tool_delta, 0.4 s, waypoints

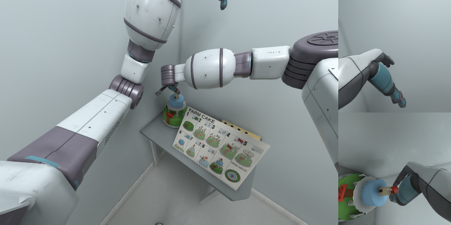R 51 433 640, 49 83 28, -37 -9 92, 12, tips 22 35 153, 23 81 155, 9 56 79. L 207 -30 588, 60 74 30, -32 57 -76, 119, tips 22 14 152, 30 -130 154, 6 -130 154. Base. Camera 689, 0 71 70, 100 0 0

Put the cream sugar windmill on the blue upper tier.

R501499503500500500503t500497500i500503500m500499500 L501500500t500500500i500500500m500500500 B500500500
